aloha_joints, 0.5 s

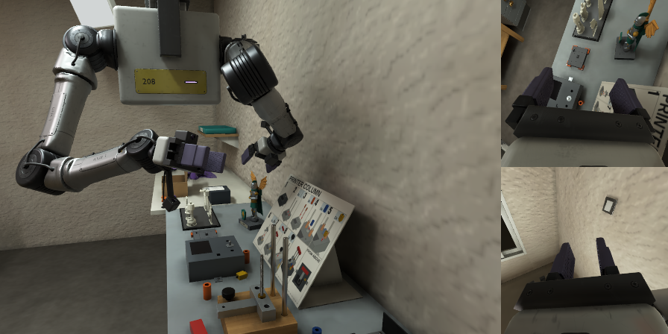R joints 23 17 -52 107 -17 -25 25, 520 50 415, 77 64 -2, -60 72 -34, 38. L joints 78 -14 144 141 -90 -59 65, 57 278 322, -65 -40 -64, -20 91 -37, 94. Torso joints 700. Camera 1085 -29 505, -95 26 -18, 27 96 0
[1.368, -0.248, 2.521, 2.453, -1.573, -1.037, 1.140, 1.00, 0.406, 0.302, -0.911, 1.872, -0.295, -0.432, 0.429, 0.41, 0.700]

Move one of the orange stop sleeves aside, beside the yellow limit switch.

[1.369, -0.248, 2.521, 2.454, -1.574, -1.037, 1.139, 1.00, 0.333, 0.301, -1.081, 1.941, 0.120, -0.974, 0.370, 0.41, 0.700]
